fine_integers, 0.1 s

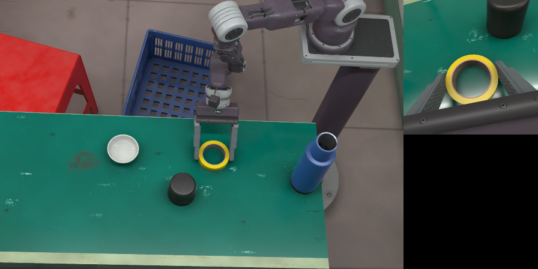R 398 263 20, 0 71 -70, 100 0 0, 84. Camera 585 1023 1658, -8 -45 -89, -100 1 9
39798,26319,2031,-17592,-17552,-7321,8401

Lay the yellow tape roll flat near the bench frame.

39841,26342,1894,-17610,-17584,-7346,11000
